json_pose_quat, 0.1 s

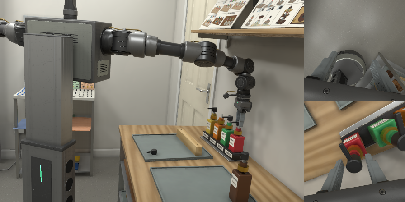R 310 -819 195, 0 0 -100, 96 28 0, 44. L 427 483 234, 0 0 -100, 70 -72 0, 68. Base. Camera -1164 -762 598, 94 26 -22, 29 -96 7
{"right": {"position": [0.310, -0.819, 0.195], "rotation": [0.002, -0.598, -0.801, 0.000], "gripper": 0.044}, "left": {"position": [0.427, 0.483, 0.234], "rotation": [0.000, 0.926, 0.377, 0.002], "gripper": 0.068}, "base": [0.000, 0.000, 0.000]}

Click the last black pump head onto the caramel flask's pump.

{"right": {"position": [0.309, -0.816, 0.199], "rotation": [0.002, -0.586, -0.810, 0.000]}}
